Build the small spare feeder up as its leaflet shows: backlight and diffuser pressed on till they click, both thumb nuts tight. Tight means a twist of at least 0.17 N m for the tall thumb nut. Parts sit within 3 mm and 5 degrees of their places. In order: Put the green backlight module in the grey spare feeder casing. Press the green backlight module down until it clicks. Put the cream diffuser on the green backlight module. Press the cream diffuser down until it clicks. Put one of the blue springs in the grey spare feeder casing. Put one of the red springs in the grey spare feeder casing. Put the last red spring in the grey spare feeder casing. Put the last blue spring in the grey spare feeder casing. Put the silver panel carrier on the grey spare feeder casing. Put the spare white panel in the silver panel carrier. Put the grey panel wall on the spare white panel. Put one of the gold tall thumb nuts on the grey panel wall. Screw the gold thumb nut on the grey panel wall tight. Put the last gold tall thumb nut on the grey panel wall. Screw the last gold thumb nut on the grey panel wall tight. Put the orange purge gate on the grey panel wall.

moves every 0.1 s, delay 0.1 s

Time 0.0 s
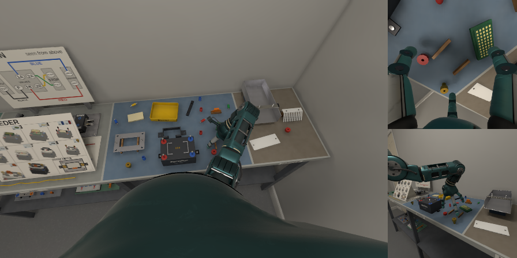C559 R540693351506599515592488537148t500416653i573542653m427542653e523631290

hold
R502497509502500500500
R504492524505500499500
R503490527510492495500t500506500i495497500m505497500
R501491517515479489500t500512500i490494500m510494500
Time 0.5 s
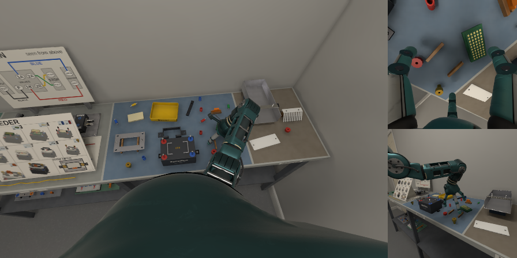C559 R542691358507598520592486537148t500416653i572542653m428542653e524629293

R498493506517470483500t500511500i490494500m510494500
R497492503517468479500t500508500i491495500m509495500
R497493503516469476500t500506500i491495500m509495500
R498494505514470474500t500505500i491495500m509495500
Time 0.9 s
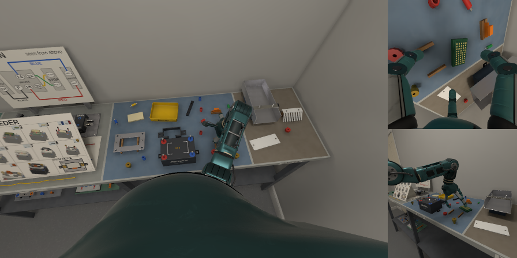C559 R541688362516587547563454563122t500430653i560534653m440534653e518635286

R498495506512470472500t500506500i491495500m509495500
R498496507510471470500t500507500i491495500m509495500
R498496507508471467500t500508500i490494500m510494500
R498495507505471465500t500508500i490494500m510494500
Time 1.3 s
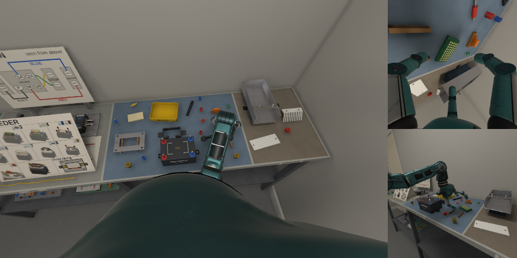C559 R541685364523569569509428569099t500438653i548528653m452528653e510641276

R497494507500471463500t500508500i496498500m504498500
R497493509495471462500t500508500i496498500m504498500
R498493510491471461500t500508500
R498494510489471462500t500502499i495497499m505497499
